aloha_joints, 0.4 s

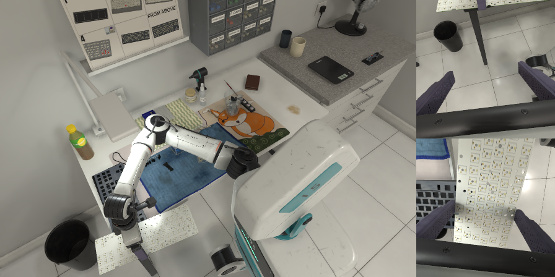R joints 106 45 -95 104 -78 94 -122, 448 -205 91, 0 0 -100, 0 100 0, 119. L joints 85 54 -73 111 111 -67 -30, 440 80 123, 6 -64 -76, -100 -8 0, 128. Torso joints 195. Base. Camera 339 172 1021, -24 -58 -78, -92 39 -1
[1.476, 0.937, -1.278, 1.934, 1.931, -1.173, -0.527, 1.00, 1.844, 0.793, -1.659, 1.808, -1.359, 1.633, -2.128, 0.93, 0.195, 0.000, 0.000, 0.000]

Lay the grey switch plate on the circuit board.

[1.476, 0.937, -1.279, 1.935, 1.931, -1.172, -0.526, 1.00, 1.845, 0.794, -1.658, 1.807, -1.356, 1.637, -2.130, 0.82, 0.195, 0.049, -0.005, -0.205]
